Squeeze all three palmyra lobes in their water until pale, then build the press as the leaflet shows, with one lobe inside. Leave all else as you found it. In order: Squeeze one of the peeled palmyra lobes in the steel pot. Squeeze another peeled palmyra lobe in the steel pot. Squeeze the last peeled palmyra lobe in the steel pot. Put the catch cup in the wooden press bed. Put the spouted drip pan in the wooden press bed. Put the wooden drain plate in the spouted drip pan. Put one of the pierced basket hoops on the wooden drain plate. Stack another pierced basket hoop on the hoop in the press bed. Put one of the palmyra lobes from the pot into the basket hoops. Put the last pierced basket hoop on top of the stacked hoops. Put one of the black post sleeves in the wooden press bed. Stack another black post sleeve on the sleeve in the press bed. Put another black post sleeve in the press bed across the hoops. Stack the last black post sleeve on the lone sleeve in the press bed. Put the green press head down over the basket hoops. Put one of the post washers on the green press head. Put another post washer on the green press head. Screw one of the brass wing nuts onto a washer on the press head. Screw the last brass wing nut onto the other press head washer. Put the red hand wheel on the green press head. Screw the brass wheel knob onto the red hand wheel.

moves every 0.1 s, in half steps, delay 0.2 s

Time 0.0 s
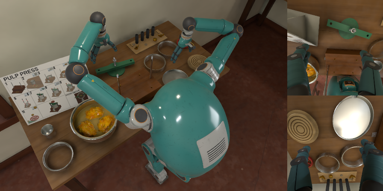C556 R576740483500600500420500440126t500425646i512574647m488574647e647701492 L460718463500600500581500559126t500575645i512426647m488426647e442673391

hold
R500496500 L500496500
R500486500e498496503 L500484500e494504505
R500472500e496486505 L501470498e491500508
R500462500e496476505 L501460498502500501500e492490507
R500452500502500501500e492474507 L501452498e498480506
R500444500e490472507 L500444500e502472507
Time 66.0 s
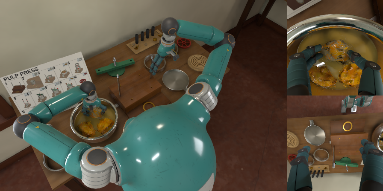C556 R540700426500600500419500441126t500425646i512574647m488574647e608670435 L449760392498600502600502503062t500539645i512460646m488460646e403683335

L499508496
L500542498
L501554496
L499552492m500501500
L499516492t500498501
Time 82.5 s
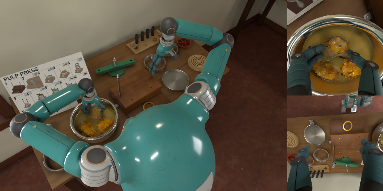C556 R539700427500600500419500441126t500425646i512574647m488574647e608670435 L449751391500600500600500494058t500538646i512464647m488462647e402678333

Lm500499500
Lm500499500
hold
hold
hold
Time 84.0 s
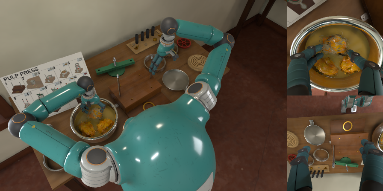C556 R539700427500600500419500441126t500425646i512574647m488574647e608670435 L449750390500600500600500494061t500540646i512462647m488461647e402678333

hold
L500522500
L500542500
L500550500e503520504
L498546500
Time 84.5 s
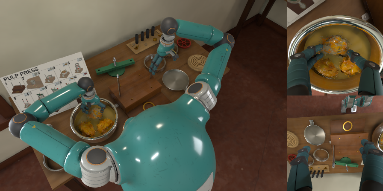C556 R539700427500600500419500441126t500425646i512574647m488574647e608670435 L449754390500600499600500494061t500540646i512462647m488461647e402680333

L500540500
L499544496500500500500
L499542494t500499500i500501500
Lt500498500
Li500502501
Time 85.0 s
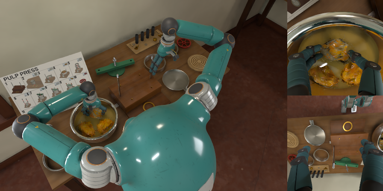C556 R539700426500600500419500441126t500425646i512574647m488574647e608670435 L449759391499600502600501494065t500542645i512459646m488460645e403682334

Lm500502502
Lt500497501i500503502
L497536494m500503502
L497540494t500496501i500504502
Lm500504502
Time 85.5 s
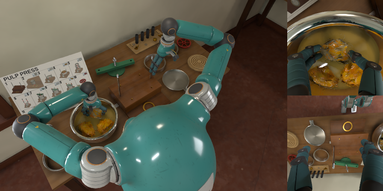C556 R539700426500600500419500441126t500425646i512574647m488574647e608670435 L449759391499600502600501494066t500542645i512459646m488459646e403682334

L497508494i500505502
L497482494m500504503
L498508498t500496501i500505502m500504502
L500542498t500496501i500505501m500503501
L501554496m500502500
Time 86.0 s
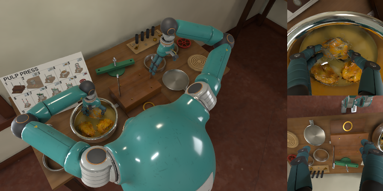C556 R539700427500600500419500441126t500425646i512574647m488574647e608670435 L448758391500600500600501494062t500540646i512461647m488461648e402682334

L501552494m500502500
L499516494
L499484492
L497508496i500506500
L500542498t500497500m500503500
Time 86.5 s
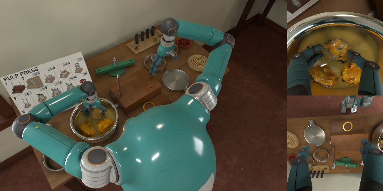C556 R539701427500600499419500441126t500425646i512574647m488574647e608670435 L449757391499600500600501494062t500540646i512460648m488461647e402682334

L501556496i500504499m500501499
L501552494m500501500
L499516492t500497500
L499482492
L497506494t500497500
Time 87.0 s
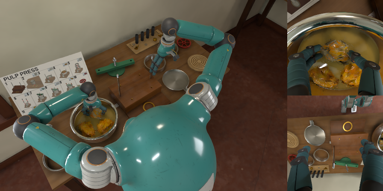C556 R539700426500600500419500441126t500425646i512574647m488574647e608670435 L449759391499600501600501494063t500540646i512460646m488460646e403683334

L500542498i500505500e502518502
L501554496e505524503
L501552494m500501501
L499514492
L499482492
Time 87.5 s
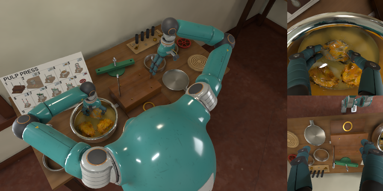C556 R540700426500600500419500441126t500425646i512574647m488574647e608670435 L449760391499600502600502494063t500540645i512460646m488459646e403683334

L497508496m500503501
L500542498t500498500
L501554496t500499500m500501500
L501552492i500503501
L499514492
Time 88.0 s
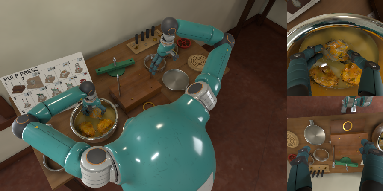C556 R539700426500600500419500441126t500425646i512574647m488574647e608670435 L449759391499600502600501494062t500540645i512461646m488460646e403683334

L499482492t500498501
L499508494
L501542496i500503501m500502501
L501554496m500501500
L499552494
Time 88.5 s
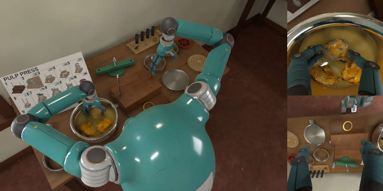C556 R539700426500600500419500441126t500425646i512574647m488574647e608670435 L449759391499600502600501494062t500540645i512462647m488460646e402683334

L499514492
L499482492t500498501i500504501e495482497
L499508494m500504501
L501542496m500502501
L501554496
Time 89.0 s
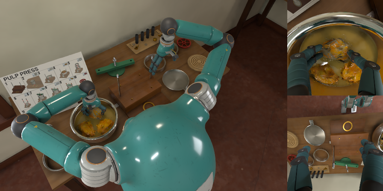C556 R539700427500600500419500441126t500425646i512574647m488574647e608670435 L448758391500600501600500494061t500540646i512462647m488461646e402682334

L499552492
L499514492
L499474492
L499454494
L502446498m500502500
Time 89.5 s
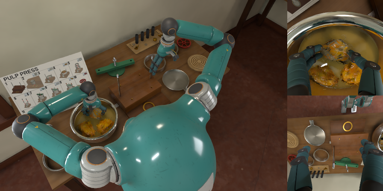C556 R539701427500600499419500441126t500425646i512574647m488574647e608670435 L449757391499600500600501494062t500540646i512461647m488460647e402681334

L502464498t500501500i500499500m500500499
L500488500i500497499
hold
Lm500499500
L499502496500502500500
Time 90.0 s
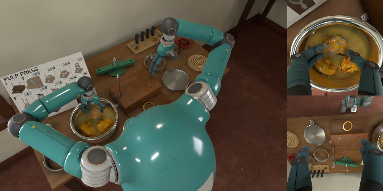C556 R539700427500600500419500441126t500425646i512574647m488574647e608670435 L449750390500600500600500494061t500539646i512462647m488462646e402677333

L497500480500514500500
L490498461500528500500
L483496440498542500500
L480496424498552498500
L480502422498554498500
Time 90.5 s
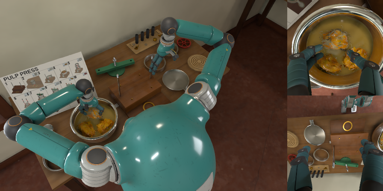C556 R539700427500600500419500441126t500425646i512574647m488574647e608670435 L446749383500600500597500475061t500540646i512461646m488461646e398676326

L481508430498550500500e483486440
L486510448498538500500
L490508463498526500500
L495506481498514500500
hold
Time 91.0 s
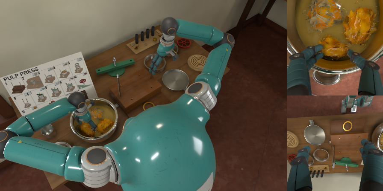C556 R539700427500600500419500441126t500425646i512574647m488574647e608670435 L442750366500600500579500439061t500540646i512461646m488461646e394673312

hold
hold
hold
hold
hold
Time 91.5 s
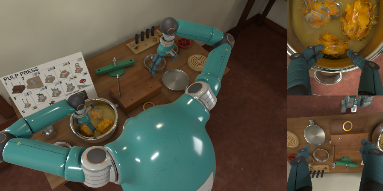C556 R539700427500600500419500441126t500425646i512574647m488574647e608670435 L442750366500600499578500438061t500540646i512461646m488461646e394673311

hold
hold
L496520501500508500500
L492540503500514500500
L492550503500512498500
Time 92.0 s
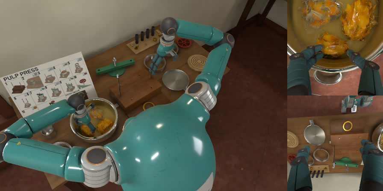C556 R539700427500600500419500441126t500425646i512574647m488574647e608670435 L442751366500600500577500436061t500540646i512461646m488461646e394674311

L494548503500508498500
L498548498500504500500
L497552496t500498500m500501501
L497548494t500491500i500505501m500506501
Lt500482498i500511500m500512500
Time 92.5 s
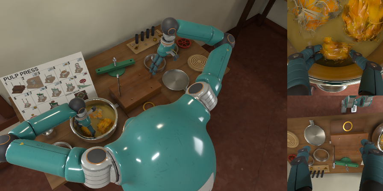C556 R540700426500600500419500441126t500425646i512574647m488574647e608670435 L441759367499600502572502431070t500546645i512459645m488459645e394678312

Lt500472496i500517499m500519499
Lt500470495i500519499m500521499
Lt500473496i500517499m500518499
R496502503 L496502503500500500500t500476497
hold
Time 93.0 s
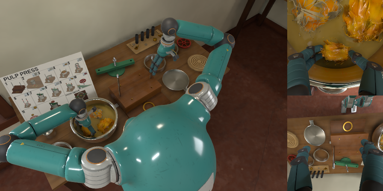C556 R539700426500600500419500441126t500425646i512574647m488574647e608670435 L441759368499600502572502431062t500542644i512463644m488463644e394679312

Lt500477496i500515499m500517499
R498496500 Lt500478496i500514499m500516499
Lm500516498
Lt500482497i500511499m500514499
Lt500487498i500508499m500511499
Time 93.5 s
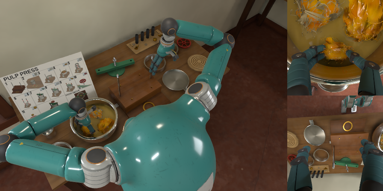C556 R539700426500600500419500441126t500425646i512574647m488574647e608670435 L441757368499600503572503431051t500535645i512468646m488467645e394678312

L498508498t500490499i500505500m500508500
L500474498t500493500i500504500m500506500
L500454498t500494500i500503500m500505500
L500490500
L500538500t500510501i500490501m500490501
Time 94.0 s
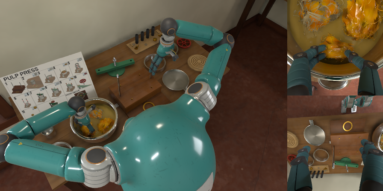C556 R539701427500600500419500441126t500425646i512574647m488574647e608670435 L441752368499600502572502431042t500530645i512471646m488471646e394675311

L500550500
L498526500t500509501m500490501
L500496498t500506501i500494500m500493501
R498500500 Lt500506501m500494501
Lt500506501i500495500m500495501
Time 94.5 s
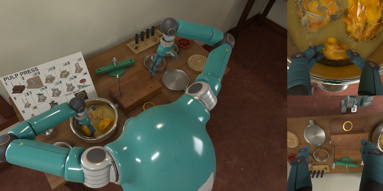C556 R539701426500600500419500441126t500425646i512574647m488574647e608670435 L441756368499600502572502431058t500538645i512464647m488462646e394677312

L500502500t500504500i500499500
Lm500499500
Lt500501500i500501500
L500496500m500501500
L500482500t500499500m500502500
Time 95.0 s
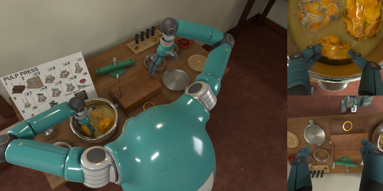C556 R539700426500600500419500441126t500425646i512574647m488574647e608670435 L441756368499600502572502431067t500543646i512460647m488458647e394677312

L500470500t500498500m500503500
L500468500t500497500
L500474500
hold
L500498500
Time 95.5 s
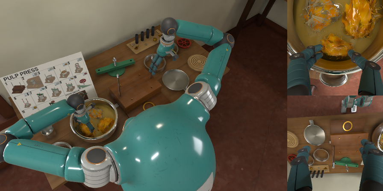C556 R539700426500600500419500441126t500425646i512574647m488574647e608670435 L441749368499600502572502431064t500541646i512460647m488460647e394674311

L500500500
hold
hold
hold
hold
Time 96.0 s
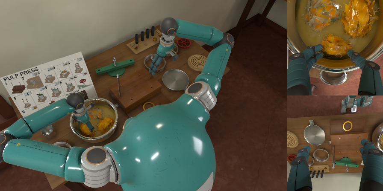C556 R539700426500600500419500441126t500425646i512574647m488574647e608670435 L441749368499600502572502431063t500540646i512460647m488460647e394673311

L500500502
hold
hold
hold
hold
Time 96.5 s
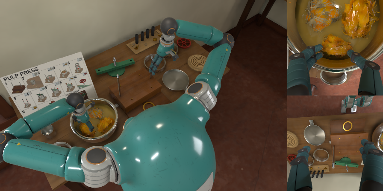C556 R539700426500600500419500441126t500425646i512574647m488574647e608670435 L441749368499600502572502431063t500540646i512460647m488460647e394673311

hold
hold
hold
hold
hold
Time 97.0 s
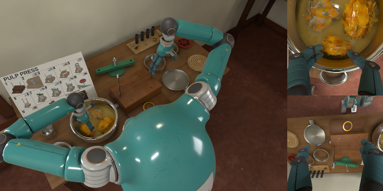C556 R539700426500600500419500441126t500425646i512574647m488574647e608670435 L441749368499600502572502431063t500540646i512460647m488460647e394673311

hold
hold
hold
hold
hold
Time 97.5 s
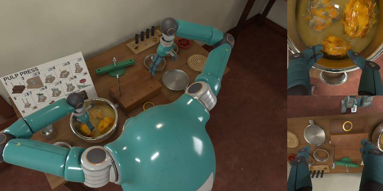C556 R539700426500600500419500441126t500425646i512574647m488574647e608670435 L441749368499600502572502431063t500540646i512460647m488460647e394673311

hold
L495520497498508498500
L495540493498514498500
L495548493498512498500
L497546496498508500500
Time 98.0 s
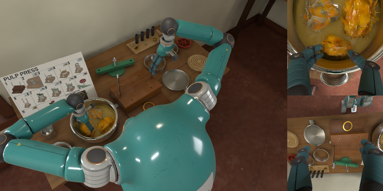C556 R539700426500600500419500441126t500425646i512574647m488574647e608670435 L440753368500600501569501427063t500540646i512460647m488460647e394676311

L498542498498504500500
L497542496i500501500m500501500
L497538494m500502500
Lt500496500
Lt500494501m500504501
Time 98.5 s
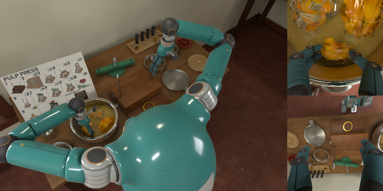C556 R539700426500600500419500441126t500425646i512574647m488574647e608670435 L440758368500600501566501425068t500544645i512460646m488458646e394679312

Li500502501
Lt500493501
L495532493t500492501m500505502
L495538493t500491501i500502502m500506502
L495540493i500503502
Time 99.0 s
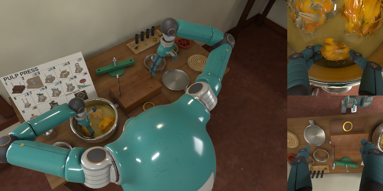C556 R539701426500600500419500441126t500425646i512574647m488574647e608670435 L440759368500600501566501425068t500544645i512460646m488458646e394679312

L495510491t500489501m500507502
L495478491m500508501e497478494
L495502495t500490500m500509500
L496542499t500492500m500509500
L499556496
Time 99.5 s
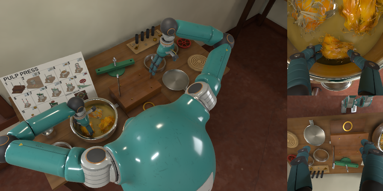C556 R539700427500600500419500441126t500425646i512574647m488574647e608670435 L440757368500600501566500425061t500538646i512461647m488460648e394678311

L497554492m500507500
L495518491t500492500i500503500
L494502503500500500500
Lm500508500
Lt500493499
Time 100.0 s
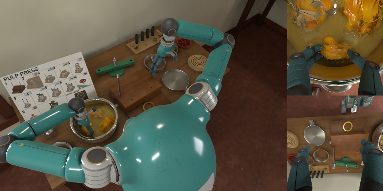C556 R539701426500600499419500441126t500425646i512574647m488574647e608670435 L440757368500600502566502425061t500539646i512461647m488461647e394678311

L500514498
Lt500494499
hold
L500508498
L500492498
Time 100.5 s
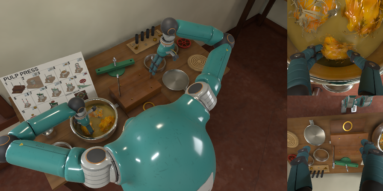C556 R539700426500600500419500441126t500425646i512574647m488574647e608670435 L440757369499600503565503424061t500539645i512462647m488461647e394678312

L500476500m500506500
L498466500t500495500i500501500
L500468500t500501501i500499500m500499500
L502484500t500505501i500498500m500496500
L500496500m500495500
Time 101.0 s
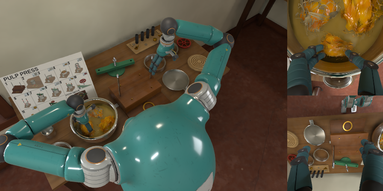C556 R539700426500600500419500441126t500425646i512574647m488574647e608670435 L440751369499600503566502425053t500534645i512463647m488467647e394675311

Lt500504500m500496500
hold
hold
hold
hold
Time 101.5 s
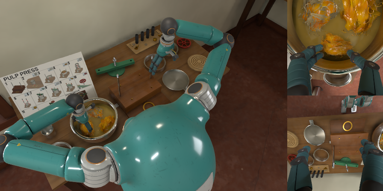C556 R539700426500600500419500441126t500425646i512574647m488574647e608670435 L440750369499600502566502425061t500540646i512461647m488462647e394674311

hold
hold
hold
hold
hold
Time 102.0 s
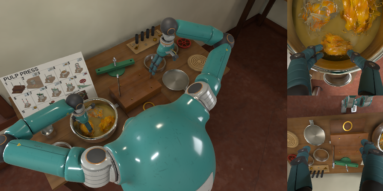C556 R539700426500600500419500441126t500425646i512574647m488574647e608670435 L440750369499600502566502425061t500540646i512461647m488462647e394675311

hold
hold
hold
hold
hold
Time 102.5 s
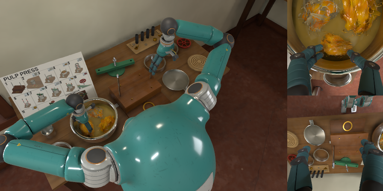C556 R539700426500600500419500441126t500425646i512574647m488574647e608670435 L440750369499600502566502425061t500540646i512461647m488462647e394675311

hold
L499518496498508498500
L497536494496514499500
L497546494496512499500
L498544498498508498500
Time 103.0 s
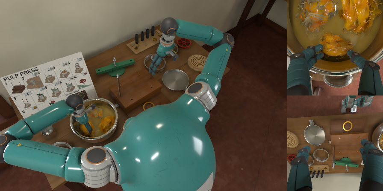C556 R539700426500600500419500441126t500425646i512574647m488574647e608670435 L440754368500600501562501421061t500540646i512461647m488462647e394677311

L498542498
L497546494
L497544494t500496500
L497540492
Lt500494501
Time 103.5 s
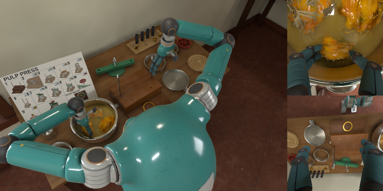C556 R539700426500600500419500441126t500425646i512574647m488574647e608670435 L440759369500600502559501419068t500544645i512460646m488459646e394679311

Lt500493501i500502501m500503502
Lt500492501
Li500503501m500504502
L497538492t500491501
L497530492t500491501i500504502m500505502
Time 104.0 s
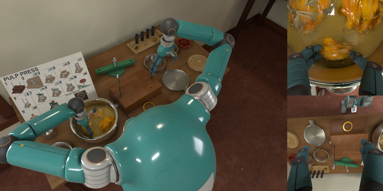C556 R539701426500600500419500441126t500425646i512574647m488574647e608670435 L440759368500600502559501419068t500544645i512459646m488459646e394680311

L497496492t500490501e500488500
L495474495t500490501i500505502m500506502
L495506497
L500542498
L502552498t500497500i500502500m500501500
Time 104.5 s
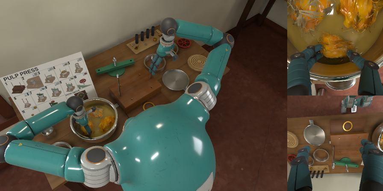C556 R539700427500600500419500441126t500425646i512574647m488574647e608670435 L439756368501600500559500419057t500536646i512461648m488462648e394677311

Lt500497500i500502500
L497506492t500497500m500502500
L497478492m500502500
L497508496t500498501
L500542500i500503500
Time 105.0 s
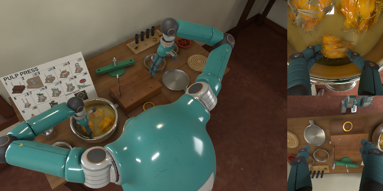C556 R539701427500600499419500441126t500425646i512574647m488574647e608670435 L439756368501600500559500419059t500537646i512460647m488461647e394677311

L502552498t500502500i500501500m500499500
Lt500501500
L497504494t500501501
L497476494t500500501e500478498
L499506496t500501501
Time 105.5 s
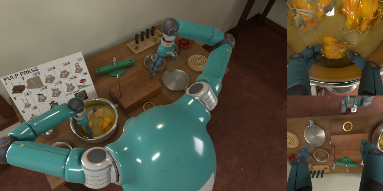C556 R539701426500600500419500441126t500425646i512574647m488574647e608670435 L439757368501600501559500419062t500539645i512460646m488460646e394679311

L500540498
L502552498t500501500
Li500501501
L499502492
L499474492t500497501
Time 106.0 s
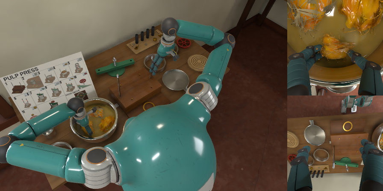C556 R539700426500600500419500441126t500425646i512574647m488574647e608670435 L440759369500600502559501419065t500542645i512460646m488460646e394679311

L499504496i500502501
L500540500
L500550498
hold
L499502494t500497500
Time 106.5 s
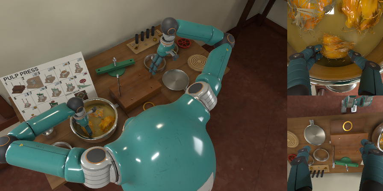C556 R539700426500600500419500441126t500425646i512574647m488574647e608670435 L439759368500600502559501419065t500542645i512459646m488460646e394679311

L499474494i500503501
L500504498t500497500i500504501
L500540500e503516510
L502550498t500500501i500501500
Lt500499501
